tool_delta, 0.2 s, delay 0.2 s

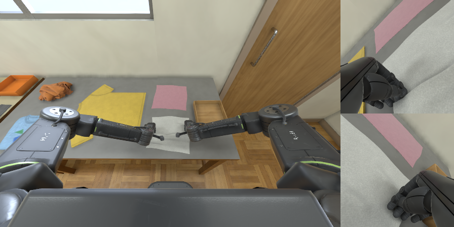R 102 655 337, 0 100 3, 0 -3 100, 0, tips 12 55 98, 18 39 104, 4 34 102, -11 38 102, -23 40 92. L -105 654 320, 0 100 4, 0 4 -100, 0, tips 13 -43 103, 19 -41 105, 6 -41 105, -11 -38 103, -23 -40 91. Base. Head 0 54. Camera 1446, 0 81 58, 100 0 0

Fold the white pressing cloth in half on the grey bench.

R504532502500500500500t505518488i497483491m500495497r500501500l500500500 L497474502500500500500t506467478i496519490m498509495r500500500 B500500500
